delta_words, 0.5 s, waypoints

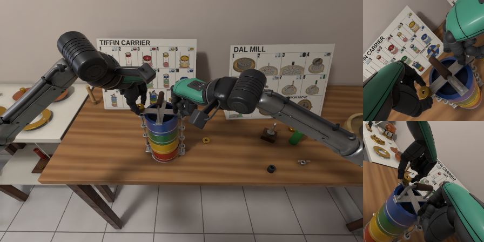R -12 331 362, -26 93 25, -66 -36 66, 0, tips 21 44 80, 17 51 125, 6 44 74, -10 40 66, -22 38 60. L -119 324 371, 1 100 1, -26 1 -97, 11, tips 16 -31 124, 14 -71 125, 6 -43 70, -9 -41 62, -22 -40 56. Base. Head 0 42. Camera 543, 0 72 70, 100 0 0

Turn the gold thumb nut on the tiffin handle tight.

R right 2 down 11 away 1 tipnear 1 tipright 1t500500500i500498499m500500500r500500500l500500501 L down 1 away 1 tipaway 0 close 11t495488497i505514497m500500500r500500499l500500500 B500500500
